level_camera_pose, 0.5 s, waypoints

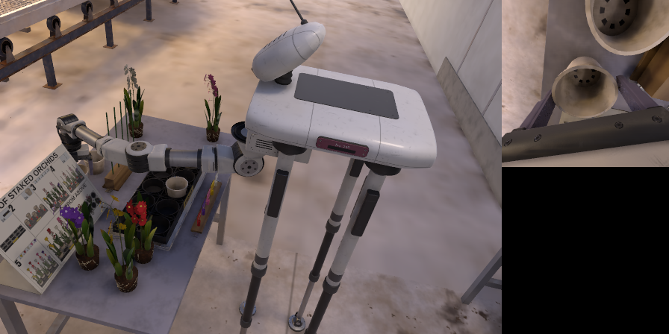R -576 1048 1209, 3 100 -9, 95 0 32, 96. Base. Camera 1107, 8 61 79, 99 -13 0
R356762552503600491595500532096 B500500500

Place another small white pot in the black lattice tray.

R356763552503600492595500532089
